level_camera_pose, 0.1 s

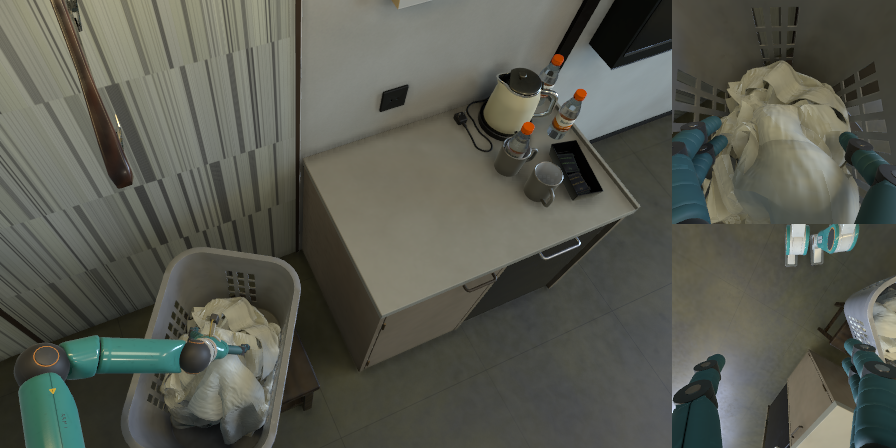R 183 1127 32, 0 100 0, -85 0 53, 126, tips 0 -75 146, 12 74 147, -12 74 147. L -211 1443 435, 10 90 43, 97 0 -23, 123, tips 0 69 141, 12 -73 142, -12 -70 143. Camera 2061, 6 87 48, 100 -6 0
R546782258500600500415500553126t500500500i500500500m500500500 L447861359510590543597500477123t500500500i500500500m500500500

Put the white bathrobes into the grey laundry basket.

L447847359511589544597500476126t500507504i500494502m500487499
